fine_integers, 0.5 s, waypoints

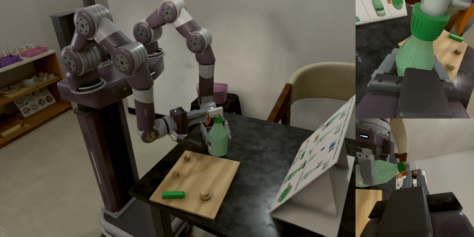R 416 19 949, 54 84 1, 0 -1 100, 14. L 456 65 816, 62 -70 -36, -74 -67 4, 81. Base. Camera 909 -806 1488, -52 70 -49, 83 55 -10
41611,1898,94875,5638,18884,19083,1445,45633,6526,81612,20740,-8819,13902,8110,0,0,0

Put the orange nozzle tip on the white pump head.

42432,3080,94635,5683,19033,18972,0,45542,6355,81551,20739,-9041,13977,7120,11,-17,0
